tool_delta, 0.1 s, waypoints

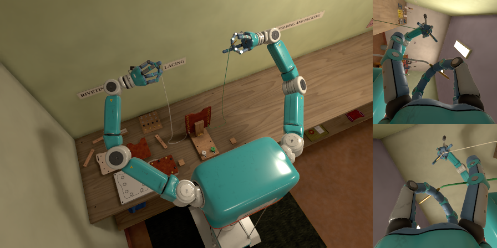R 168 704 865, -91 -13 -39, 28 52 -81, 0, tips 0 -6 111, 76 0 121, 0 6 111, -76 0 121. L -148 703 736, 91 -12 39, -39 -53 76, 0, tips 0 5 112, 75 0 122, 0 -7 112, -75 0 122. Base. Camera 1379, -4 84 54, 100 5 0

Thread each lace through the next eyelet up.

R611533506489513472501t500505496i501500500m500492494r500500500 L608465498510512528500t500494496i500500500m500510493r499500500 B500500500
